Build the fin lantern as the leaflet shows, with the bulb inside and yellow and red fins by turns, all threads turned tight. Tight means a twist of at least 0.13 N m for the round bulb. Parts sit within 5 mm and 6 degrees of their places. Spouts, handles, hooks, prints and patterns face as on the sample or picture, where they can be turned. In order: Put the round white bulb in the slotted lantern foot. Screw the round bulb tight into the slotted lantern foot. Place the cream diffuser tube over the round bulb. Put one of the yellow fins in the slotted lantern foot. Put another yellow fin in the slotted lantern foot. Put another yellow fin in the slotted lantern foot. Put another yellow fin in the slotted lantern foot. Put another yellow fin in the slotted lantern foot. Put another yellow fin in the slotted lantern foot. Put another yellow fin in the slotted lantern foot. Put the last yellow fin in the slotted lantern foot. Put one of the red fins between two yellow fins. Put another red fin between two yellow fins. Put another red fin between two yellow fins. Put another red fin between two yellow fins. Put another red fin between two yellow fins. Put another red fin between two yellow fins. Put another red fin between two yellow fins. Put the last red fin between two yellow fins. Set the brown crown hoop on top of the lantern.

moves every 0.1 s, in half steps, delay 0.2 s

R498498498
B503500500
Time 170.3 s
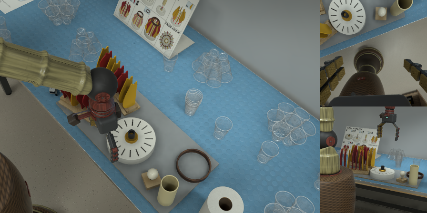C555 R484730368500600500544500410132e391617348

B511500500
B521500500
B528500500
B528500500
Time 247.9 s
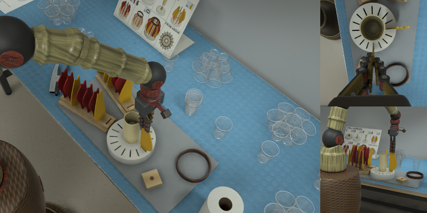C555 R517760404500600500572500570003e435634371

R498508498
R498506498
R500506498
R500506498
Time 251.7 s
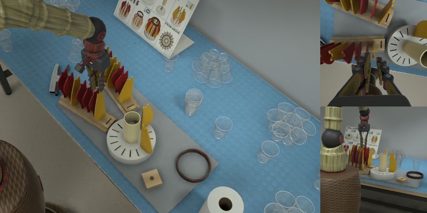C555 R469758444500600500584500446014e411628382

R498496498500500500500
hold
hold
R501500496503500505500
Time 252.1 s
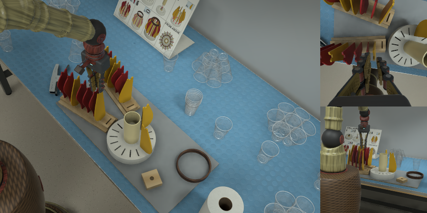C555 R469758444500600500584500446014e411628382

R501504494509500514500
R505506493515500521500
R505508493516500525500
R505506495516500525500
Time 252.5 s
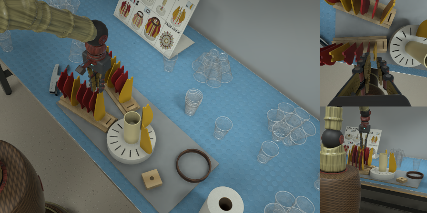C555 R469759444494600504584507446014e414629381

R503506495515500521500
R501508496511500514500
R499508496506500509500
R499508496
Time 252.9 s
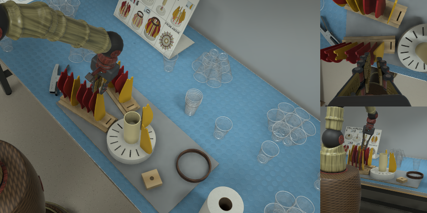C555 R470761444478597514581526448014e421631381

R499508496
R501506496
R503504495
R506502492
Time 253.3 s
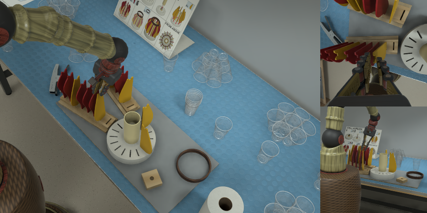C555 R470763444476596516580529448014e423632382

R505502493497500495500
R503500493491500486500
R499500496484500475500
R499500496481500469500
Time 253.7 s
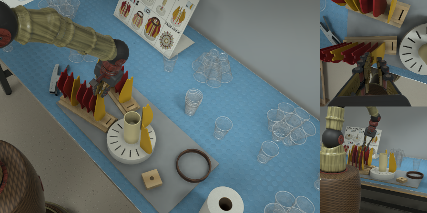C555 R472765443478596514581526448014e422632382

R500502498484500473500
R502504498487500480500
R502508498493500487500
R498508498496500493500
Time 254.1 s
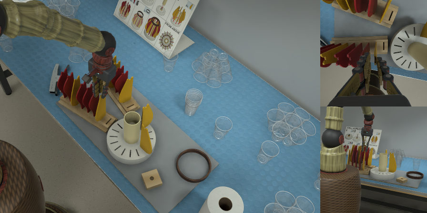C555 R472765443496600503584505446014e416631384

R492506500
R490504500
R492502500
hold
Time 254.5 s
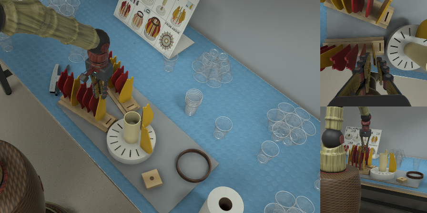C555 R471767443500600500584500445014e415631385

hold
hold
R499496496500500500486
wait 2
R500498498
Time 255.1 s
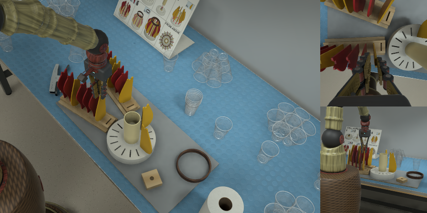C555 R471768443500600500584500445014e415631385

hold
hold
hold
hold
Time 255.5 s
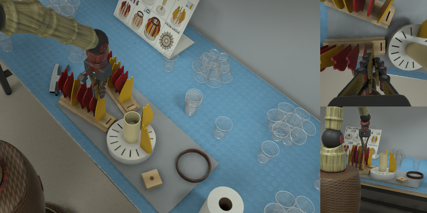C555 R471768443500600500584500445004e415631385

hold
hold
R499492496
R500480498
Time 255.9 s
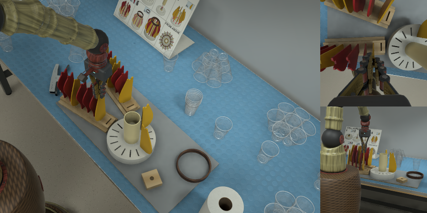C555 R471768443500600500584500445003e416631386

R499460496
R501436494
R505418487
R512416473
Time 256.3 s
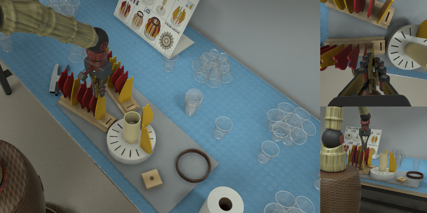C555 R471765443500600500584500445003e414630384

R522426452500498500500
R531446429500492502500
R541466409500484500500
R546488393498472500500
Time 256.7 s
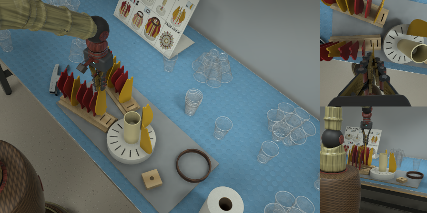C555 R473750438500600500584500446003e409625376

R548504387498462500500
R553520388498454500500
R561528396498452498500
R571530412498456498500
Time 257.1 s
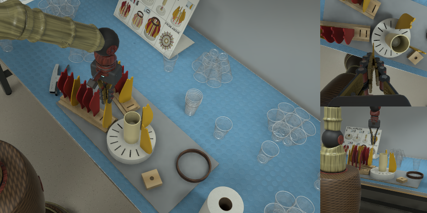C555 R482746419499600501592501461003e409623368

R579528433500462498500
R572532457500472498500
R556532475500482498500
R528532490
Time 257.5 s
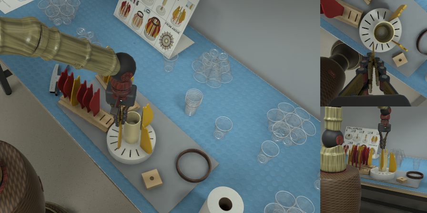C555 R497753401499600501600501493003e420626365

R509526496500496498500
R498514500
hold
hold
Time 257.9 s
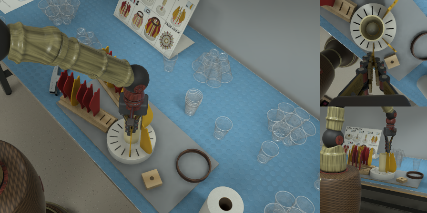C555 R503759399499600501600501498003e425629366

R500498498
hold
hold
R500498498
